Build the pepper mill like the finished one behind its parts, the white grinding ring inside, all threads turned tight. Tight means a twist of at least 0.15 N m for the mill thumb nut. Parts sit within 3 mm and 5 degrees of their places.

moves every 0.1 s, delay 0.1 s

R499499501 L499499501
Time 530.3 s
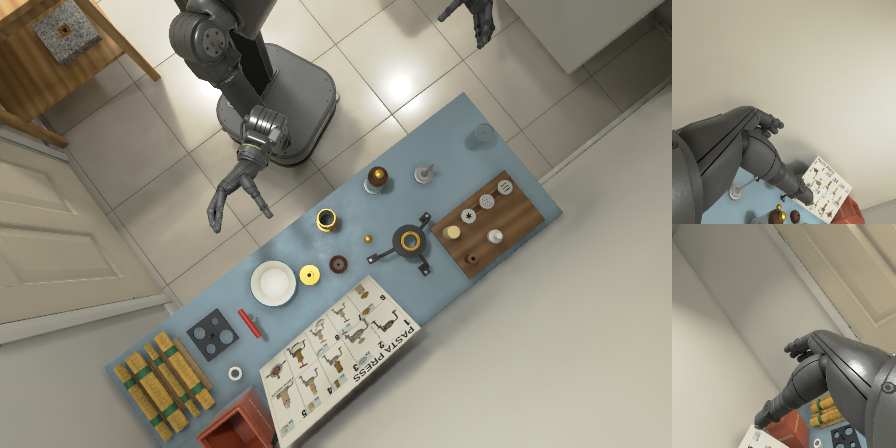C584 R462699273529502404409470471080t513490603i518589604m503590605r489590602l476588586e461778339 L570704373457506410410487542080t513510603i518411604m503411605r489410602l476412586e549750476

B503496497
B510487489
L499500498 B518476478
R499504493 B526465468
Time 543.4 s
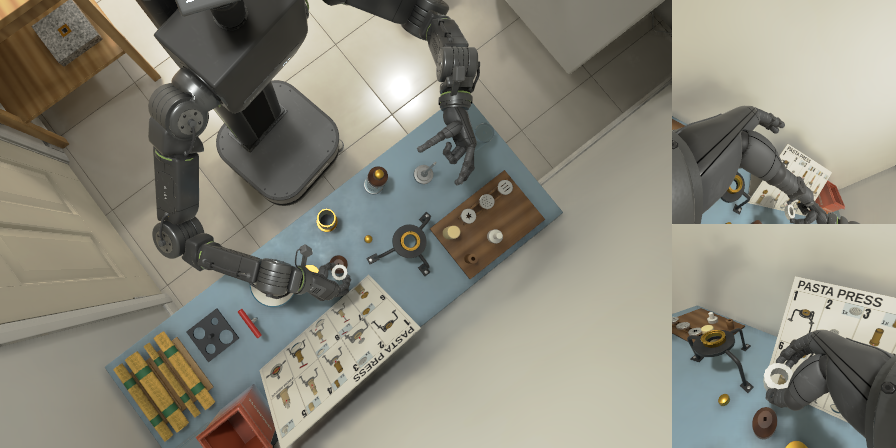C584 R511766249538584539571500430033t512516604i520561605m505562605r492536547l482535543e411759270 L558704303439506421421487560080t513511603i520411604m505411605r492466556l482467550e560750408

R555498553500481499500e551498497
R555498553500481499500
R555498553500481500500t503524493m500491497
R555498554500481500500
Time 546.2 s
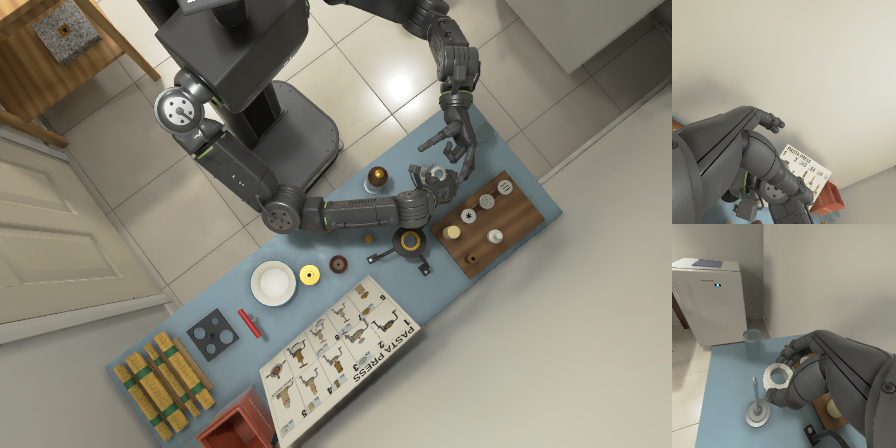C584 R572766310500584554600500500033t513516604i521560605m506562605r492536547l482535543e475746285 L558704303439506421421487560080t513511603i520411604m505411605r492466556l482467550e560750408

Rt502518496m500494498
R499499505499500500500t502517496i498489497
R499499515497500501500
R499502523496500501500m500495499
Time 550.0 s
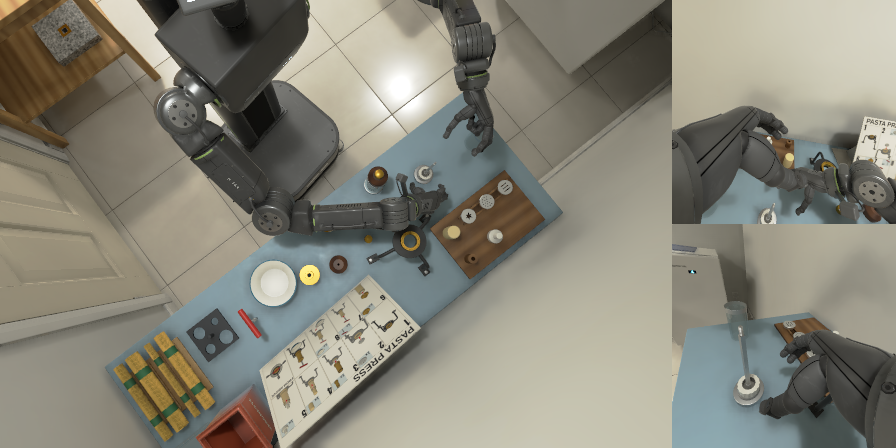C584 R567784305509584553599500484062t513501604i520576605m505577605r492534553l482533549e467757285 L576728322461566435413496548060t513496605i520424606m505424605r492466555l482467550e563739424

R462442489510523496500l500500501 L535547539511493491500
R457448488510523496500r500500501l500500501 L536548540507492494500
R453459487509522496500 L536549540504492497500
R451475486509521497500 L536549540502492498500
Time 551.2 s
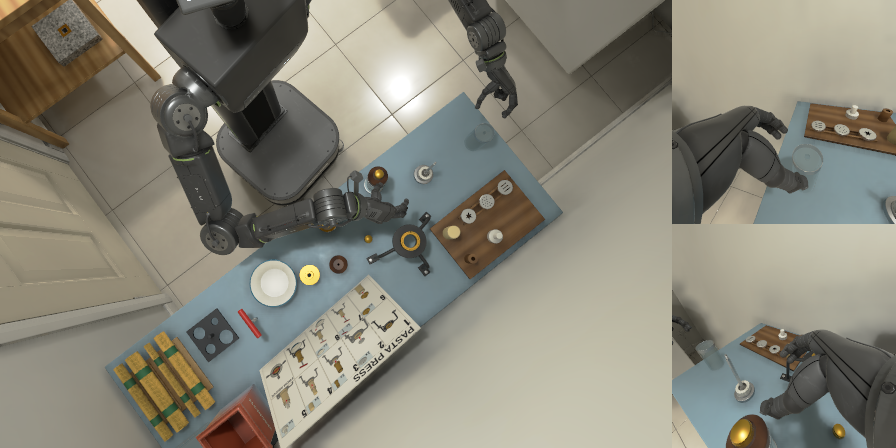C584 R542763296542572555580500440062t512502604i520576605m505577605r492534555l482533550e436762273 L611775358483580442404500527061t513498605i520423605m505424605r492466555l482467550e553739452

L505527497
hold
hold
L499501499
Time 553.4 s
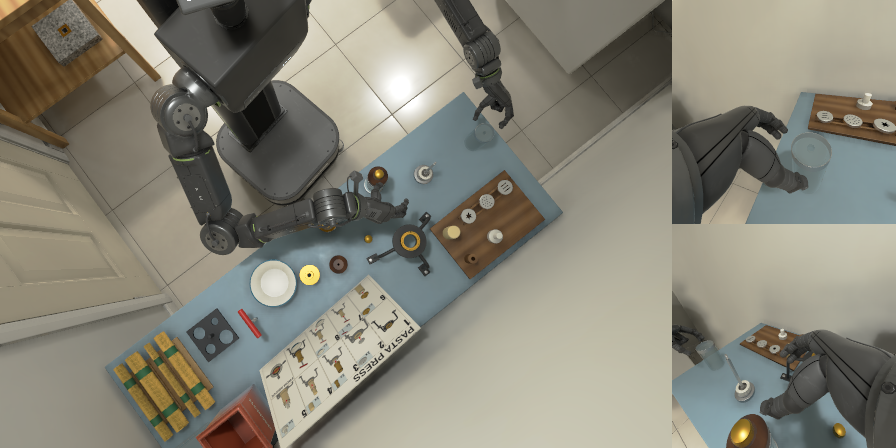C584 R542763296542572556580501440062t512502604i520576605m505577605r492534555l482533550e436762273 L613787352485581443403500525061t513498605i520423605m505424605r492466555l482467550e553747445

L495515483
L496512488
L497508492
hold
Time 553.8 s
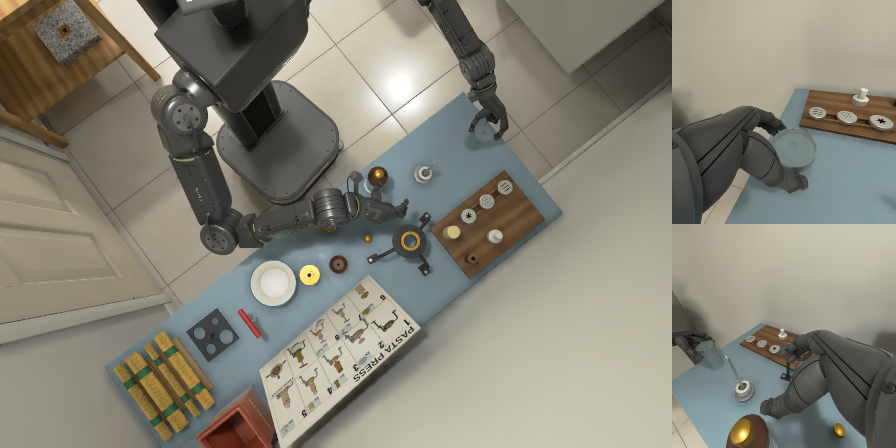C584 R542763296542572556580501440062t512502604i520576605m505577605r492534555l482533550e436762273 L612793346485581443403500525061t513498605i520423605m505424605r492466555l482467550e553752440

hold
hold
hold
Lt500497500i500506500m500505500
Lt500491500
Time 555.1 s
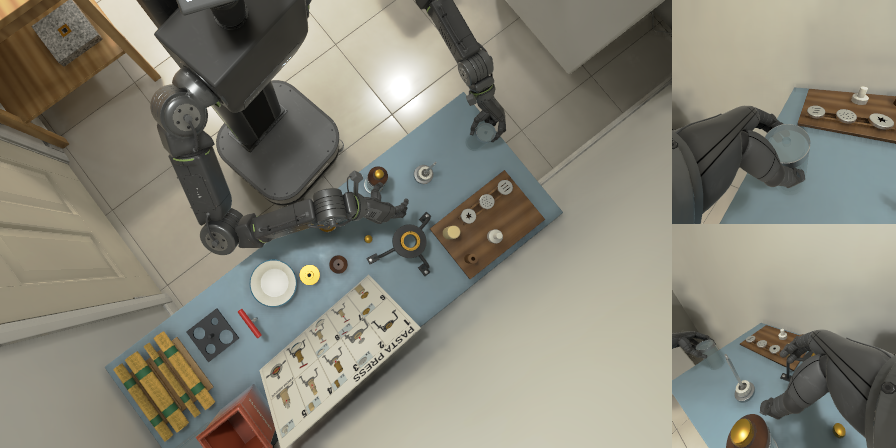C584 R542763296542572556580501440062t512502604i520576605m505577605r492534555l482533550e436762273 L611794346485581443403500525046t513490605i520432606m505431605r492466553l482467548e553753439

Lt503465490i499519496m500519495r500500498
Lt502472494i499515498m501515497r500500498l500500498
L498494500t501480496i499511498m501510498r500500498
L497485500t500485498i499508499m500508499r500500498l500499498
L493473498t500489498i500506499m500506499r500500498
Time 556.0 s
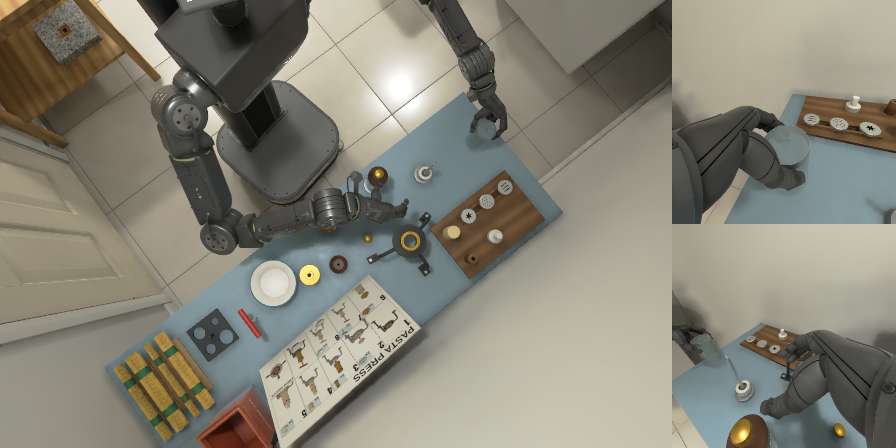C584 R542763296542572556580501440062t512502604i520576605m505577605r492534555l482533550e436762273 L608784344485581443403500525048t512492604i520432605m505431605r492466548l482466543e554750441

L453451483500500500500t503469493i498515497m500515496e506491498
L451451482t503471494i498514498
L451452482t503473495i498513498m499514497r499499499
L451453482500500500500t503476496i499511498m499512497
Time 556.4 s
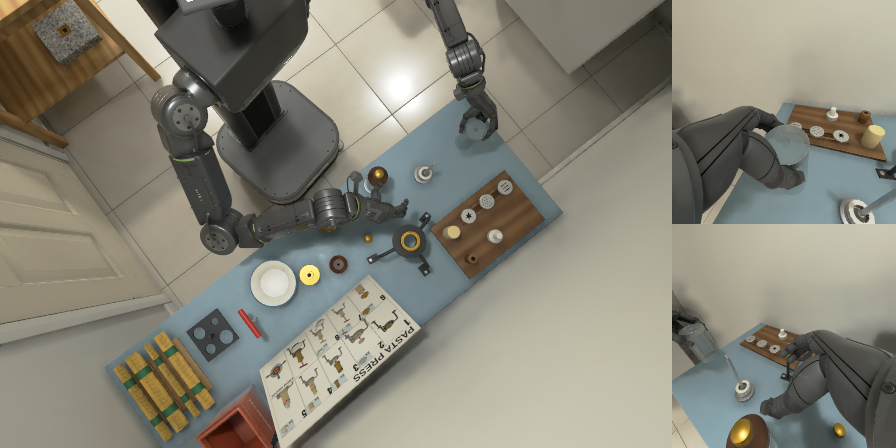C584 R542763296542572556580501440062t512502604i520576605m505577605r492534555l482533550e436763273 L595769339486581443403500524046t512491604i520433605m506432605r492465547l482465543e555747441

L453455483t502480497i499510499m500510498e511492480
L459460485t501483498i499508499m500508499r500499500e513485482
L467469488t501484498i499507499m500507499e513480486
L478479493t501485499e510482490
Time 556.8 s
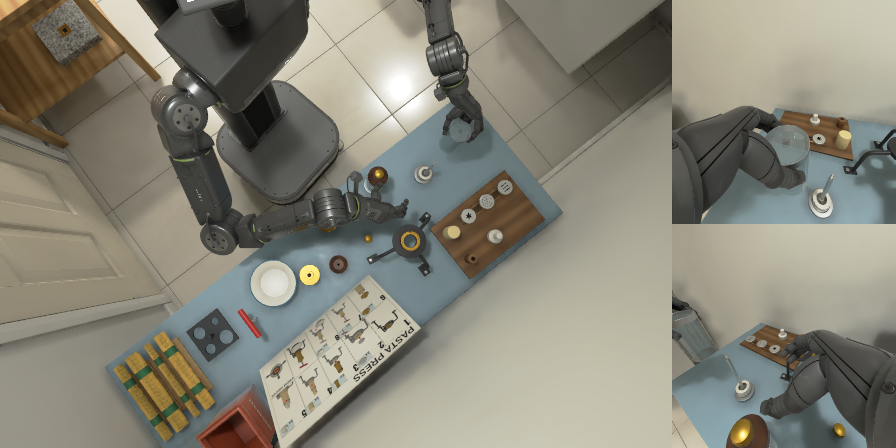C584 R542763296542572556580501440062t512502604i520576605m505577605r492534555l482533550e436763273 L581755333486581443403500524047t513492604i520433605m505431605r491464547l482465543e558745436

L487488496t501484498i500508499m500508498e506489495
L494494499t501479497i499510499m500511498
Lt501474495i499513498m500513497
Lt502472495i499514498m500514497
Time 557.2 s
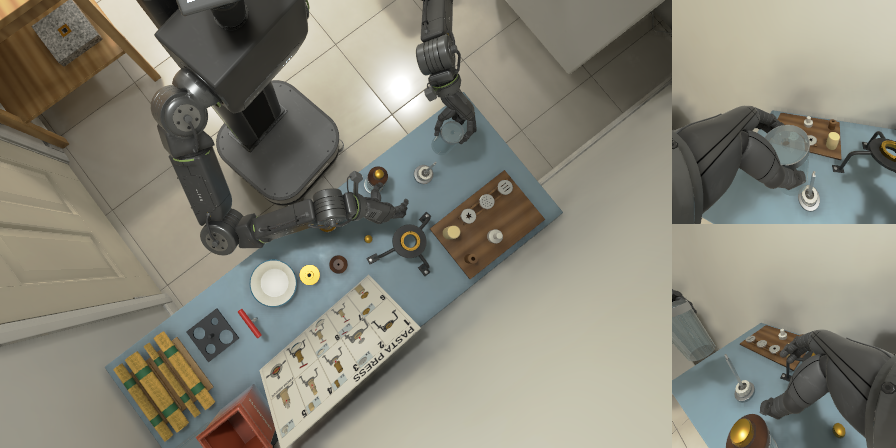C584 R542763296542572556580501440062t512502604i520576605m505577605r492534555l482533550e436763273 L575750331486581443403500524047t513492604i520433605m505432605r491464547l482465543e561741434

hold
Lt502473495i499513498m500513497
L497499496t502475496i499511499m500512498
L495499487502500500500t501477497i499510499m500511498e505497483
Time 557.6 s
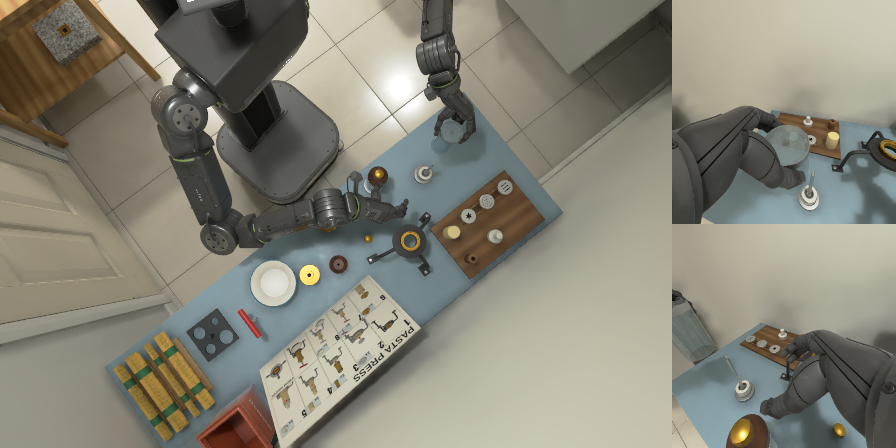C584 R542763296542572556580501440062t512502604i520576605m505577605r492534555l482533550e436763273 L575750331486581443403500524046t513492605i520433605m505432605r491464547l482465543e561740434

L492500477504500500500t501478497m500510498e509492472
L490502468505500500500t501480497i499510499e512486465
L491510470505499499500i499509499m500510498e510487467
L493523478e507488480
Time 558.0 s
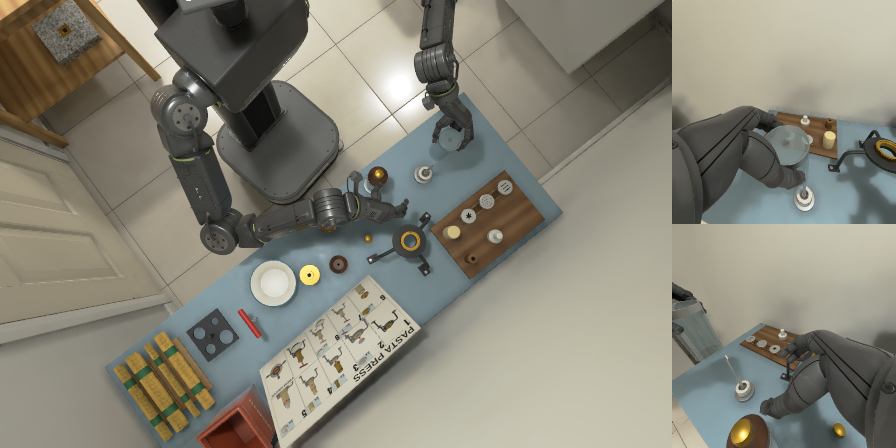C584 R542763296542572556580500440062t512502604i520576605m505577605r492534555l482533550e436762273 L574750326485583446403499524047t513492605i520433605m505432605r491464547l482465543e563739427

L495536488e502496492
L498545495e498506500
L498548499t502479497i499510499e496512503
L499548501
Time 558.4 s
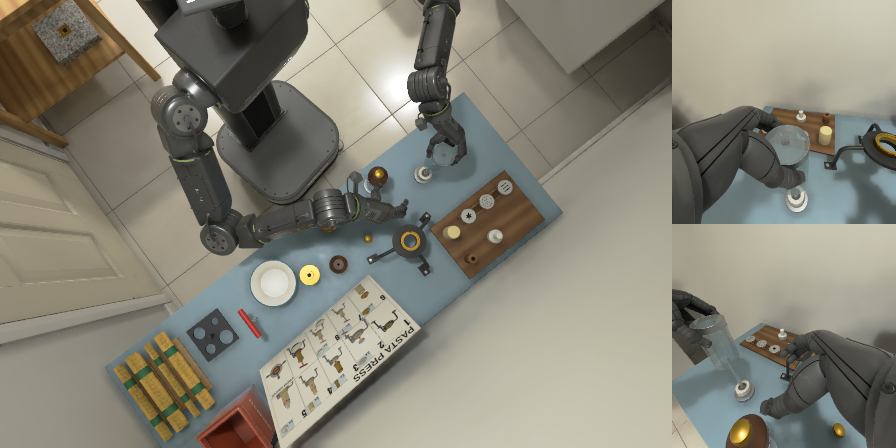C584 R541763296542572556580501440062t512502604i520576605m505577605r492534555l482533550e436762273 L572760320487585448403499523047t513492605i520433605m505432606r491464547l482465543e564737422

L499542501
L499534501
L498527501
L499523501
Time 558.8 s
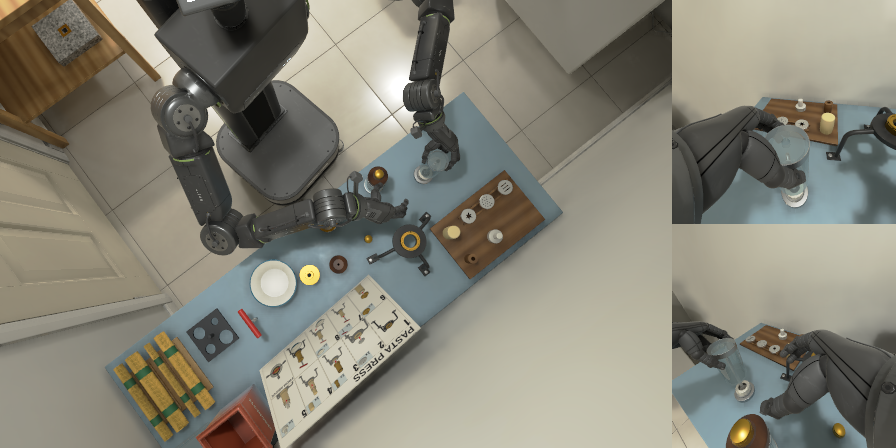C584 R542763296542572556580501440062t512502604i520576605m505577605r492534555l482533550e436763273 L572774320486584448403499524047t513492605i520433605m505432606r491464547l482465543e563741424

L498523501
L499523500
L499525500
L499525501
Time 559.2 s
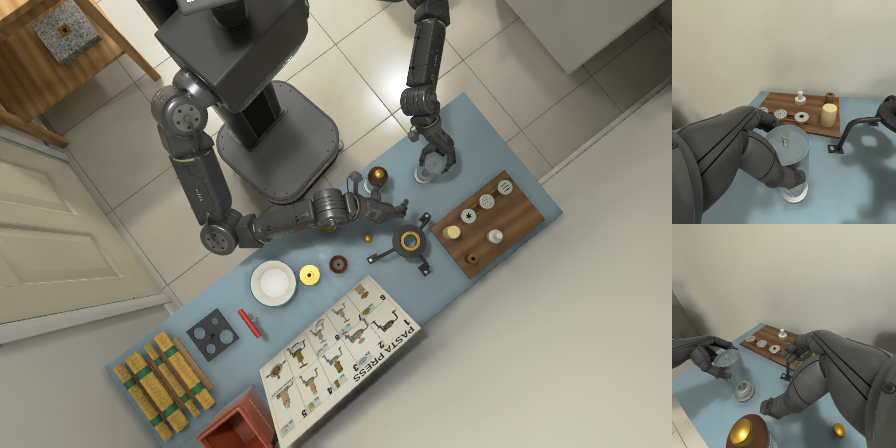C584 R541763296542572556580501440062t512502604i520576605m505577605r492534555l482533550e436763273 L572782320486584448403499524047t513492605i520433606m505432606r491464547l482465543e561745424

L499524501
L499521501
L499516500
L499509500
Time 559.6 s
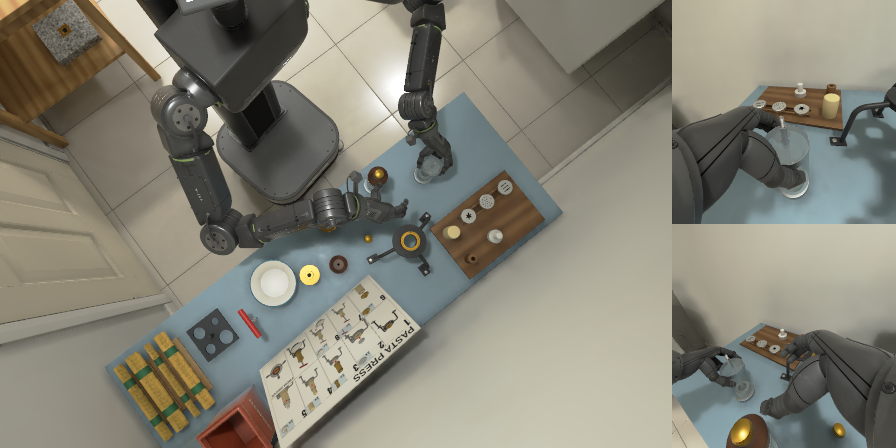C584 R541763296542572556580501440062t512502604i520576605m505577605r492534555l482533550e436763273 L572789320487584448403499524047t513492605i520433606m506431605r491464547l482465543e560748424

hold
L499502501
hold
hold
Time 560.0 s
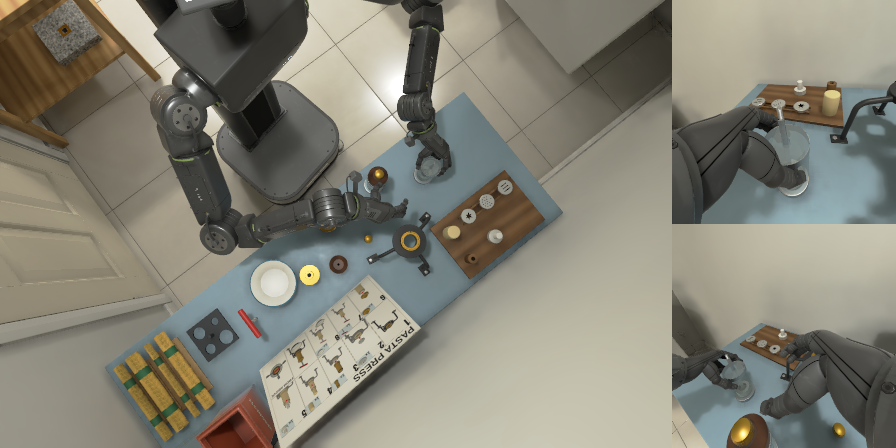C584 R541763296542572556580500440062t512502604i520576605m505577605r492534555l482533550e436763273 L572791320487584448403499524047t514492605i520433606m506432605r491464547l482465543e559749424

L500503500
L501505501
Lt499478497
hold
hold
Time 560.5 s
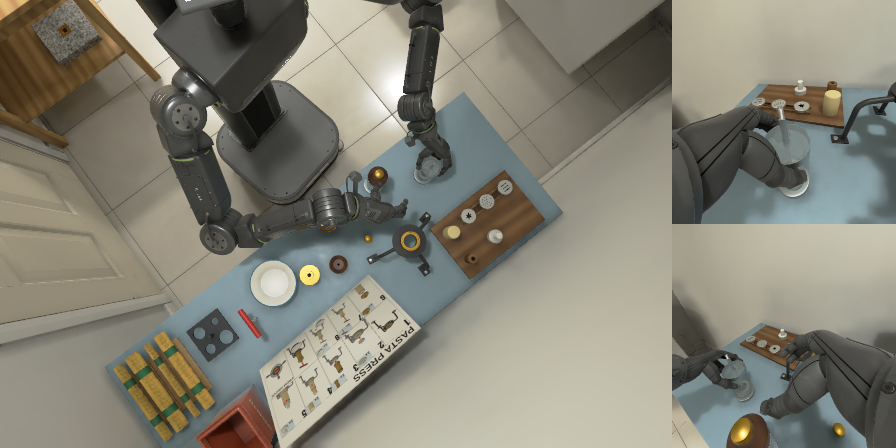C584 R541763296542572556580500440062t512502604i520576605m505577605r492534555l482533550e436763273 L573791320487584448403500524047t515492605i520433605m506432605r491464547l482465543e559750424

L500504500
Lt498477496i498511498
hold
R499500499 Lt498482498i499508499m500508499
R495503494 L499501501t499494500i500502500m500503500
R489507486499500500500 L498498501t500501500i500499500m500499500
R480513475498500501500 Lt500501500i500498500m500498500
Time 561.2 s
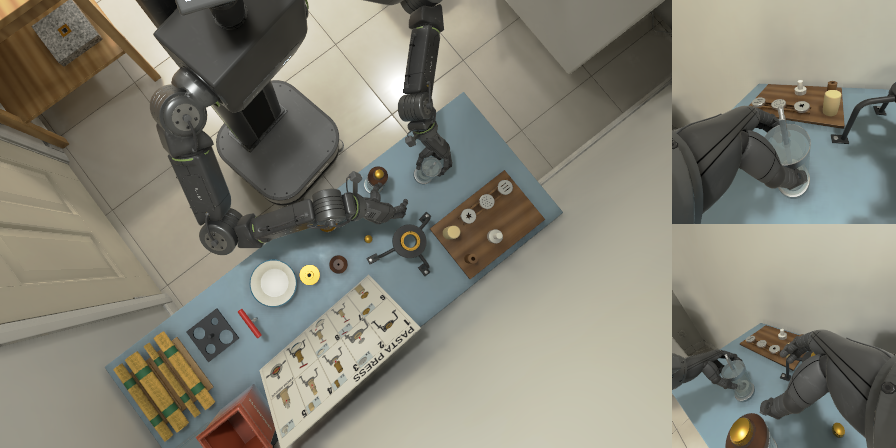C584 R541763296542572556580500440062t512502604i520576605m505577605r492534555l482533550e435763273 L573792320487584448403499524047t515493605i520433605m506432605r491464547l482465543e559750424

R472518465 L498497502t500501500i500498500m500498500
R466521458497501502500 L500493509t500502500i500498500m500498500
R463523454497501502500e456487490 L503490518t500505500i500493500m500495500r500501501l500500501
R462524451497501502500 L507485528t499505500i500493500m499494500r500500503l500501503
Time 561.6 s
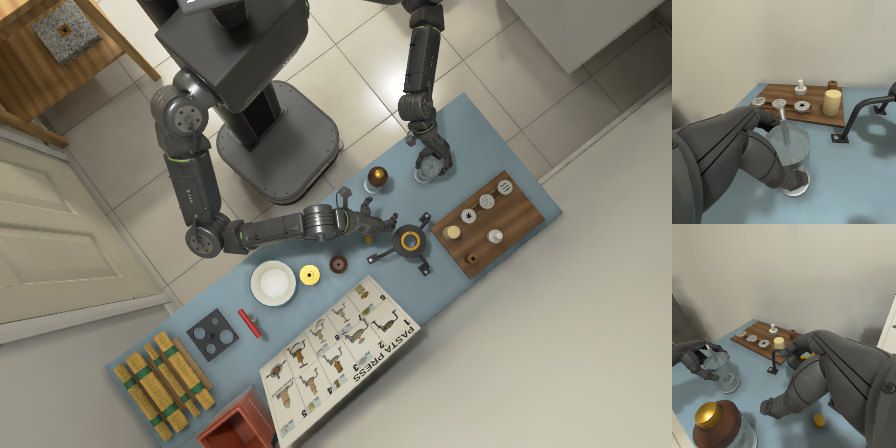C584 R534769286541573554580500440062t512502604i520576605m505577605r492534555l482533550e426761270 L572791320487584448403499524052t515495605i521430605m506429605r491464547l482465543e559749425

R462525451497500502500 L511481536499500501500t498502500r500501504l500501502
R462525450497501502500 L517474541497499501500i499498500l501502504
R462525450497501502500 L522468544494499501500r500502504l500500503
R461525450497501503500 L525462545491498501500r500501504
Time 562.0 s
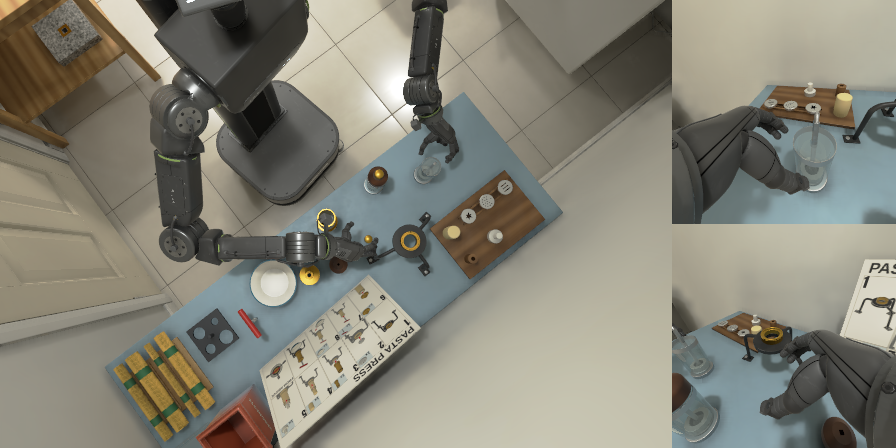C584 R522777270540576552579500439062t512502604i520576605m505577605r492534555l482533550e412757268 L576786330486584447403499523062t513499605i520424605m505424605r492465551l482466546e559744435

R461525450497501503500 L528457545490498502500r500501503l500500501
R461525450497501503500 L528456543489497502500l500500501
R462526451497501502500 L527458540489497502500r500500501
R466529456497501502500 L521465533491498501500l501500501
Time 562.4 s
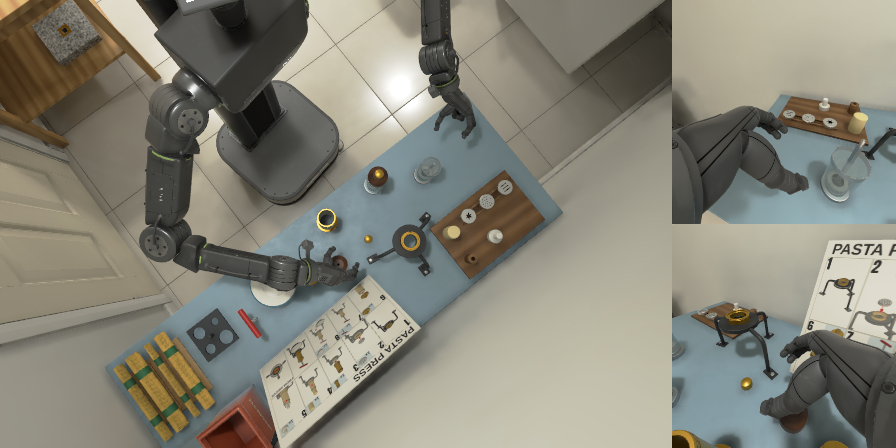C584 R510785254538578549579501439062t512502604i520576605m505577605r492534555l482533550e403753268 L584773344486578439402499521062t513498605i520423605m505424605r492466554l481467548e556733451

R472531463497501502500 L516473525493498501500
R483530478 L509483516
R494524492498500501500
R499516500 Ll500501501
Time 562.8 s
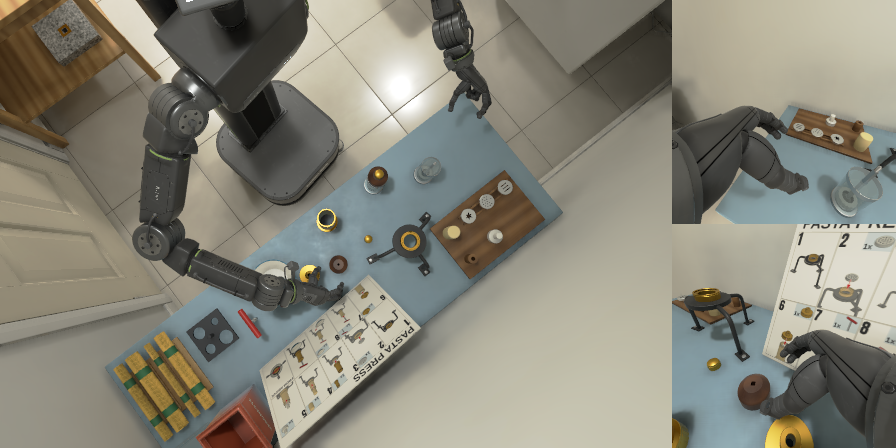C584 R501794242537580547579500438062t512502604i520576605m505577605r492534555l482533550e400753269 L590763353487572432402500519062t513498605i520423605m505424605r492466555l482467549e551725459

hold
R500503502
hold
hold
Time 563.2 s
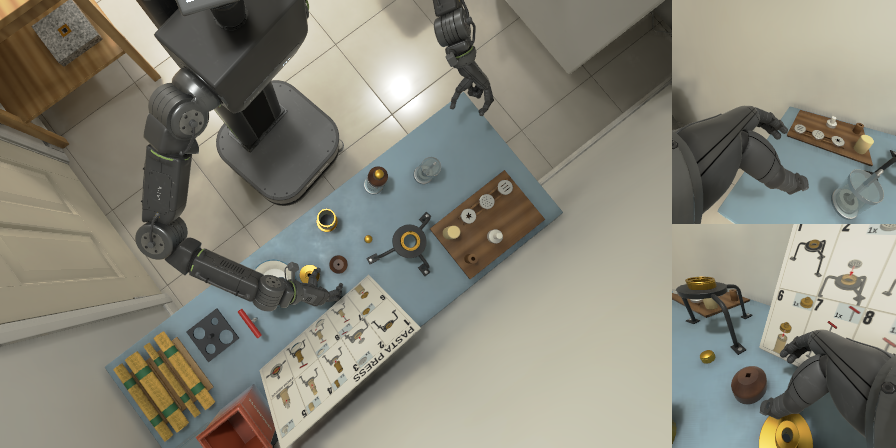C584 R501798242536581546579500438062t512502604i520576605m505577605r492534555l482533550e401755269 L591763353487572432402500519062t513498605i520423605m505424605r492466555l482467550e551724460

hold
hold
hold
R500499501 L500501501
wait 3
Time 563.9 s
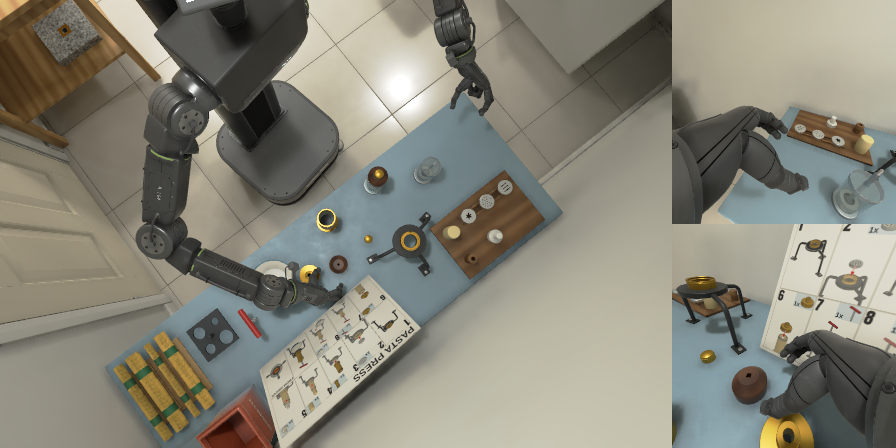C584 R501798242536581546579500438062t512502604i520576605m505577605r492534555l482533550e401755269 L591763353487572432402500518062t513498605i520423605m505424605r492466555l482468550e551724460

hold
R504506507
R509513514
R514520520
R516523522
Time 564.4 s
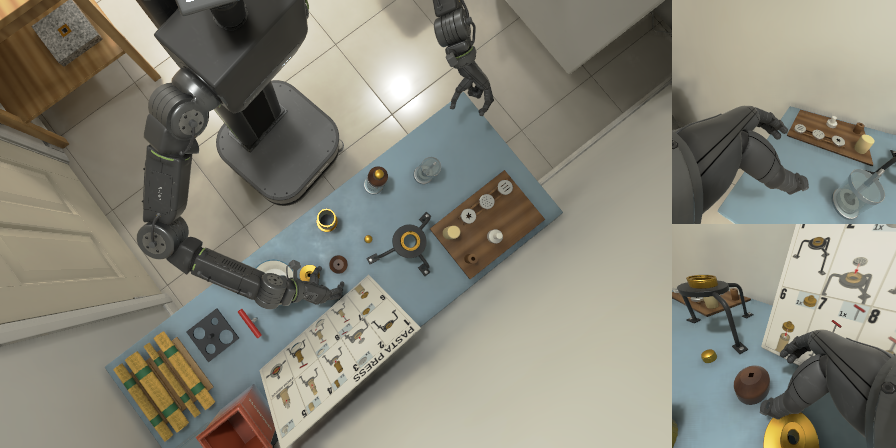C584 R503800243536581546579500438062t512502604i520576605m505577605r492534555l482533550e401756270 L591763353487572432402500518062t513498605i520423605m505424605r492466555l482468550e551724460

R515521520
R511518516
R507512510
R503506506
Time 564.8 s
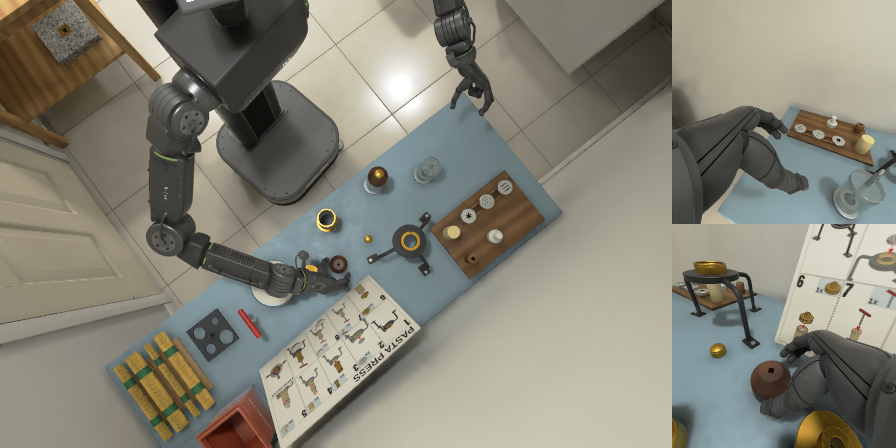C584 R507807250536581546579500438062t512502604i520576605m505577605r492534555l482533550e405760272 L591763353487572432402500518062t513498605i520423605m505424605r492466555l482468550e551724460

hold
hold
hold
R499500500t500504500i500498500m500497500
R499501500t500506500i500492500m500492500
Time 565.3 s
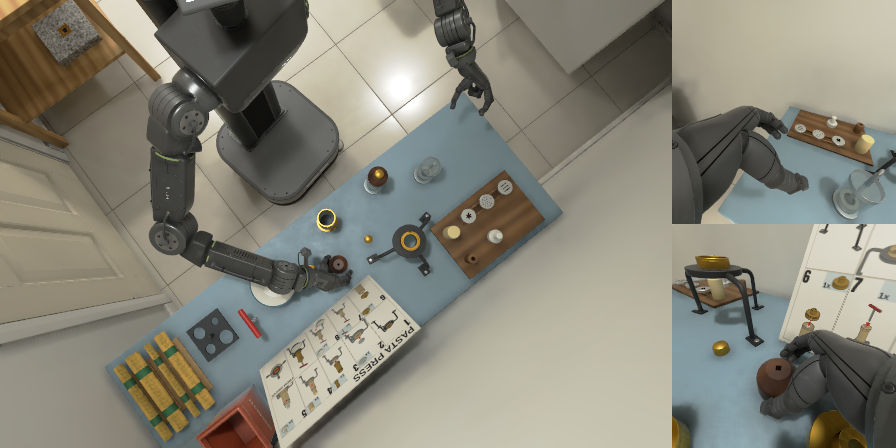C584 R508808251536581546579500438062t512502604i520576605m505577605r492534555l482533550e405761272 L591763353487572432402500518062t513498605i520423605m505424605r492466555l482468550e551724460

Ri500494500m500495500
Rt500506500i500495500m500495500
Rt500505500i500496500m500496500
R499498501t500507500m500496499
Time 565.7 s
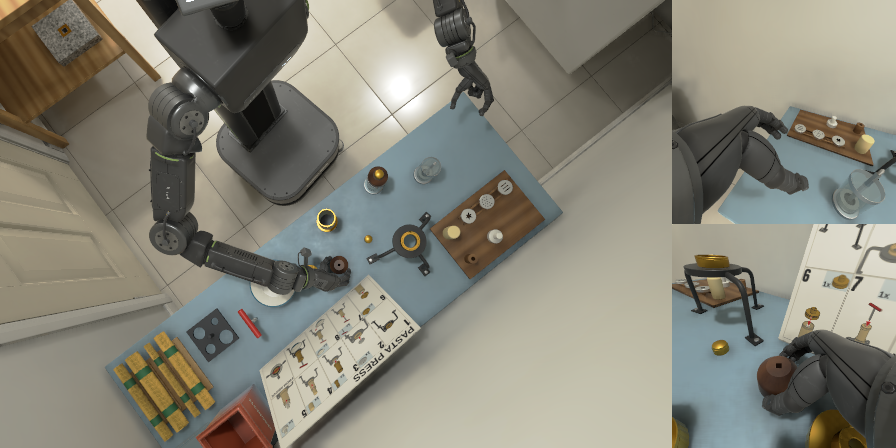C584 R508809251536581546579500438050t512507604i520570605m505570605r492534555l482533550e405761272 L591763353487572432402500518062t513498605i520423605m505424605r492466555l482468550e551724460

R499490501t502523497i499489499m500489498r500500498l500500498
R499479503t503538490i498482497m500483495
R500465508500501500500t504541487i498479496m500481494r500500498l501500498
R501453515500502500500t504541486i498477495m500479493r500500498l501501498
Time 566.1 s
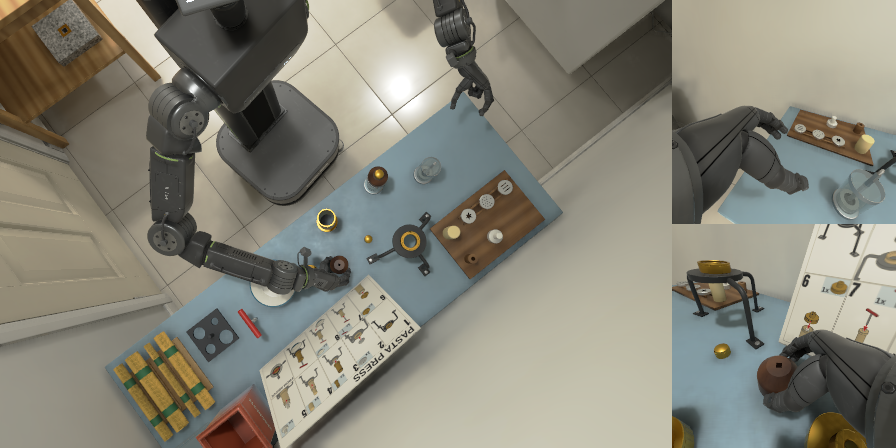C584 R508805251536581546579500438046t512510604i520569605m505569605r492534553l482533548e405760272 L591763353487572432402500519062t513498605i520423605m505424605r492466555l482468550e551724460

R502446524500503500500t503537489i498479496m500480495r500500498
R503443532500503500500t503531492i498483497m500484496r500500498l500500498
R504442538500503500500t502523495i499487498m500488497r500500498l500500498
R505441541500504500500t501517497i499490499m500491498r500500498
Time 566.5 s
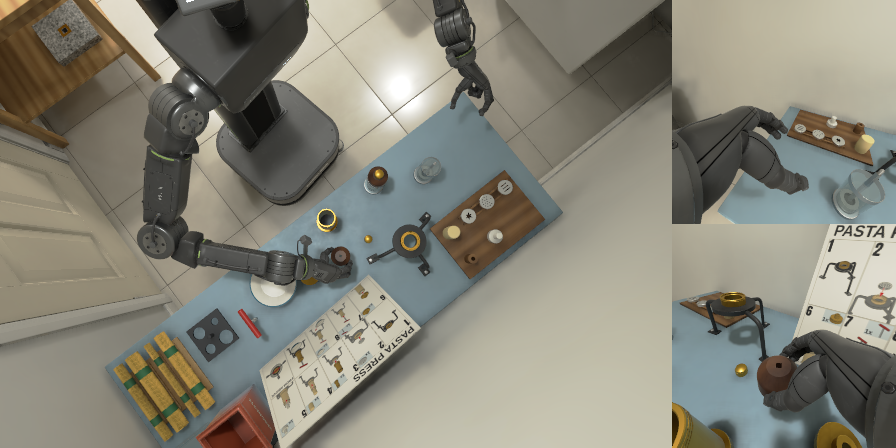C584 R509789259537581545577500436046t512510605i520569605m505569605r492534551l482533546e401755270 L591763353487572432402500519062t513498605i520423605m505424605r492466555l482468550e551724460

R508443543501504500500t501513498i499493499m500493499r500500498l500500498
R512445545501504499500t501510499i499494499m500495499r500500498
R517448546501504499500t501509500i499495500m500496500r500501498l500501499e530502494
R522452547500504500500t501513499i499493500m500494499e542506494
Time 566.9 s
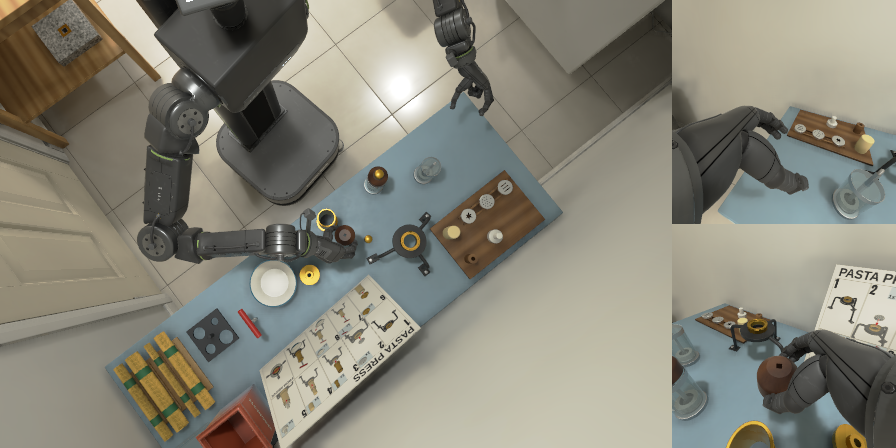C584 R512771272539581543574500432048t512508604i520569605m505569605r492534549l482534544e403753268 L591763353487572432402500519062t513498605i520423605m505424605r492466555l482468550e551724460

R529457548500504500500t502521497i499490499m500491498e553503493
R535463549500504500500t503531494i499484498m500486497r499501500e561494490
R542472548500504499500t503535491i499482497m500484496l500500499e566485490
R547481547500504499500r500501499e569478492
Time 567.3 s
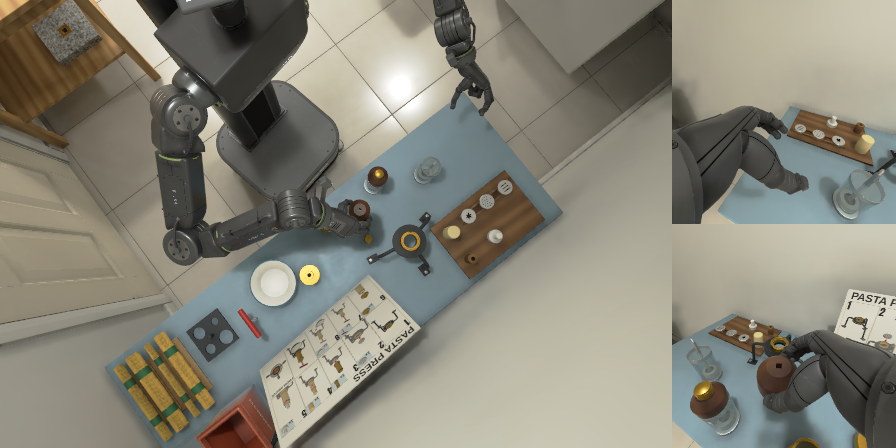C584 R522758287541581541570501429046t513509604i520568605m505568605r492535548l482535544e417754266 L591763353487572432402500518062t513498605i520423605m505424605r492466555l482468550e551724460

R552492544500505499500t503532492i498484497m499485496r500501499e569475496
R555500540500505500500t502528494i498486498m499487497l500501500e569472501
R557508537500505500500t502523496i498488499m500489498e566471506
R558514534500504500500t502518498i499491499m500492499e563470510
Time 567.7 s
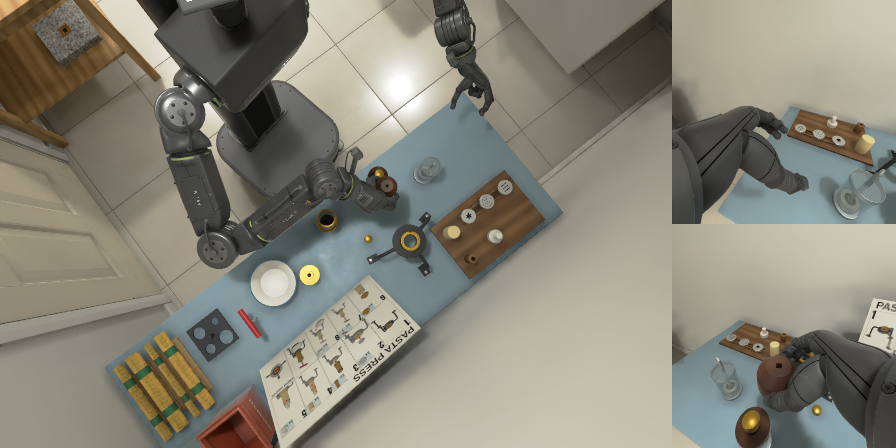C584 R539756301543581539566501425046t512509605i520569605m505568605r492536547l482535543e439747264 L591763354487572432402500518062t513498605i520423605m505424605r492466555l482468550e551724460

R556518529500504500500t501513498i499493499m500494499e558476516
R553519525500504499500t501511499i499494499m500494499e552486521
R543517519t501512499i499493499e541496522
R532514514500502499500t501518498i499490499m500492498
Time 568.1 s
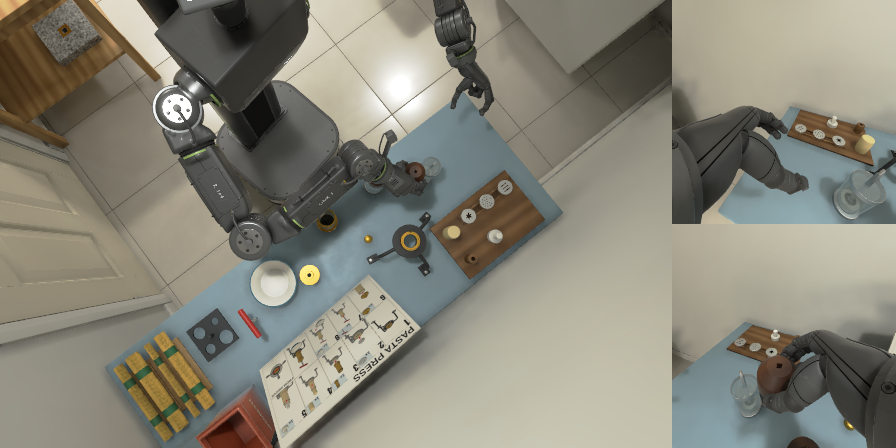C584 R557761310545581537563501422048t513508604i520569605m505569605r492536547l482535543e458739268 L591763354487572432402500518062t513498605i520423605m505424605r492466555l482468550e551724460

R518509508t502527495i499486498m500488497
R508505504t502532493i499484498m500485497
R502502501
Rt502530493m500486497
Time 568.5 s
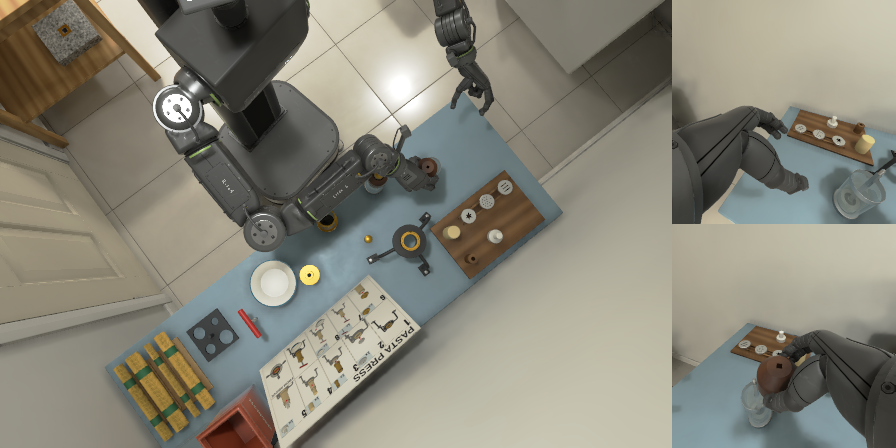C584 R563764313546581536562500421046t513509604i520568605m505568605r492536547l482535543e465739273 L591763354487572432402500518062t513498605i520423605m505424605r492466555l482468550e551724460

Rt502528494i498486498m500487497
Rt502524496i499488499m500489498
Rt501520497i499490499m500491498
R499499500500501500500t501517498i499491499m500492498
R502499503499500501500t501514498i499492499m500494498
R509499507498500502500t501513499m500494499
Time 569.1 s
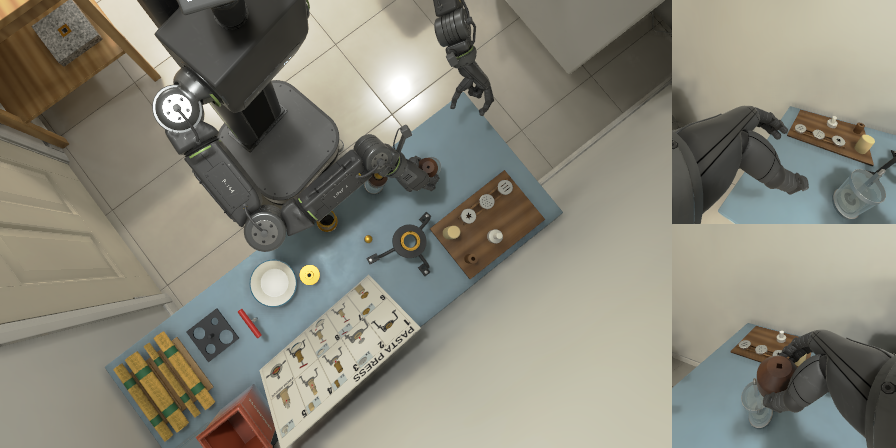C584 R563764313546581536562500421047t513509605i520569605m505568606r492536547l482535543e466740273 L591763354487572432402500518062t513498605i520423605m505424605r492466555l482468550e551724460

R516500512498499503500t501517498i499491499m500492499
R520501516497499504500t502525496i499487499m500489498e525492518
R519503516t502530494i499485498m500487497e523486515
R512507511498499502500e516488510
